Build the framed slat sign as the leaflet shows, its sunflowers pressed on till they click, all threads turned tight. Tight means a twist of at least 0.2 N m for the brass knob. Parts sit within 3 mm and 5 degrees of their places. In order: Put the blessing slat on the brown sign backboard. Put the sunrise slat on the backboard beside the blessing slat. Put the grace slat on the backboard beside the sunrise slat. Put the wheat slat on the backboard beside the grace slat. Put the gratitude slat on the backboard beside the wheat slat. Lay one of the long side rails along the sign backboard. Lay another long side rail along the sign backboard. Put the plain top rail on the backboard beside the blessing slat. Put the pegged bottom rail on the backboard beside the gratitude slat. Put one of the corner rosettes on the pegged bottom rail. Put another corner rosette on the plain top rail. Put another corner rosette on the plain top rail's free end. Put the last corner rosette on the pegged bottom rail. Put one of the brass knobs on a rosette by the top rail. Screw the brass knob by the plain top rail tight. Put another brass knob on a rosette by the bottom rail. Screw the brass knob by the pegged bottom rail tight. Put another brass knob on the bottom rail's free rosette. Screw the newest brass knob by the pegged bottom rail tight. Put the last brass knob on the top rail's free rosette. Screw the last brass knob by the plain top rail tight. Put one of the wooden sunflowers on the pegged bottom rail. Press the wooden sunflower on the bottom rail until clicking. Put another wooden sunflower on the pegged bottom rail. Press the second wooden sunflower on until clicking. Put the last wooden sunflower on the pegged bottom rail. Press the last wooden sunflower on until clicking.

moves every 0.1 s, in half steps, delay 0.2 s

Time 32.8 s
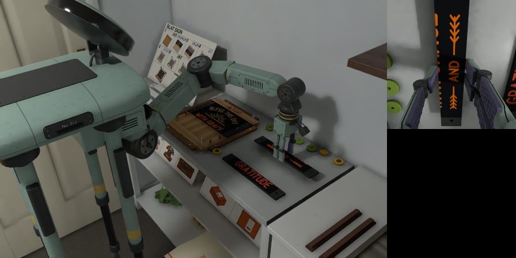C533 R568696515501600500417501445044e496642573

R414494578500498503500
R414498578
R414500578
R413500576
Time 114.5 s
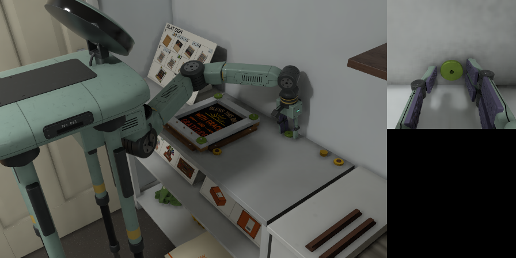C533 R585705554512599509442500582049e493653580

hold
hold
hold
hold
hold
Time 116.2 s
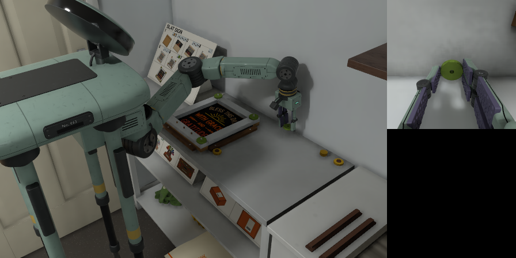C533 R581692556513599509442500582037e489646580

R396476529
R391490530
R390498532
R390500532
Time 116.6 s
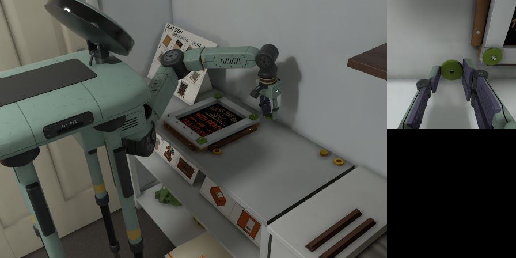C533 R560685561513599510442500582037e470643588

R387500532
R389500530
R389500530
R389500530
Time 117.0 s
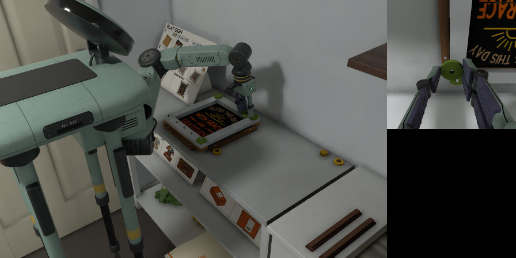C533 R538685567513599510443500582037e448644593

R390502532
R389502533
R391500530e380510478
R389500530e374498462
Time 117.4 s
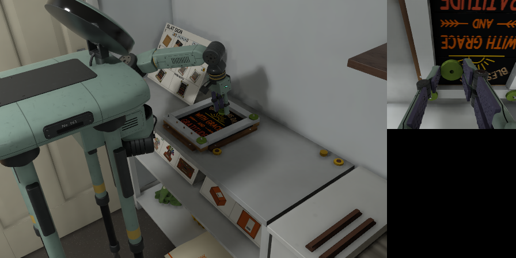C533 R515685573513599509442500582037e424649593

R389500530e380514459
R389500530e380514448
R389502530e382510435
R389502530e390520433
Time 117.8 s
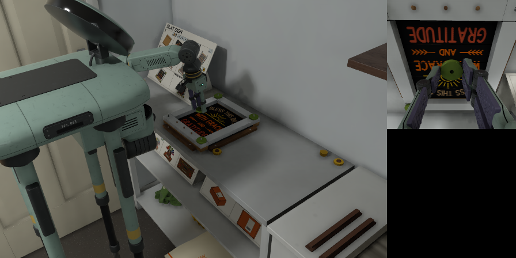C533 R492685578513599509442500582037e399652584

R399508529e410534439
R407514527e415520429
R426522520e433514437
R447526514e453520456
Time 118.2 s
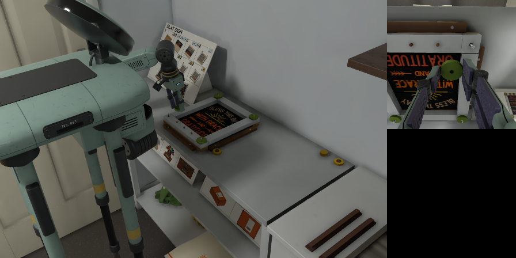C533 R471687584513599509443500582037e379656570

R473520509
R490508504
hold
hold
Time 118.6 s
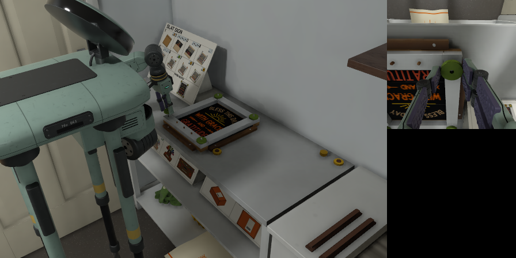C533 R464690585512599509443500582037e372660564

R501508501
R500514503
R500518503
R499518501
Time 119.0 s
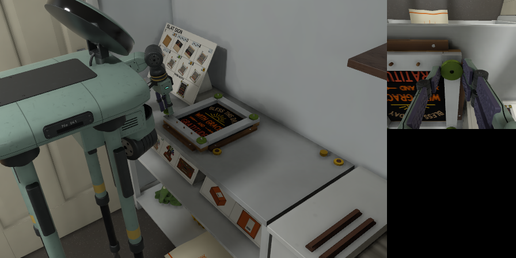C533 R464692586512599509442499582037e372660564

R500518500
R500516500
R500510500
hold
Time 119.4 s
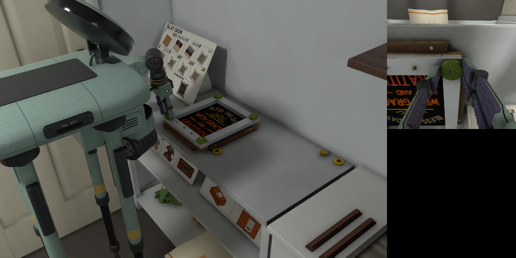C533 R464696586512599509442499582037e372663564

hold
R500500500500500500510
R500500500499500501507
hold
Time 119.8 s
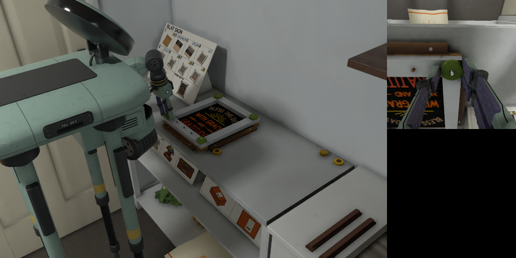C533 R464696586512599509442499582038e372663563

R500500500500500500500
R500498500
R494482503500496500500
R486466511499490501493
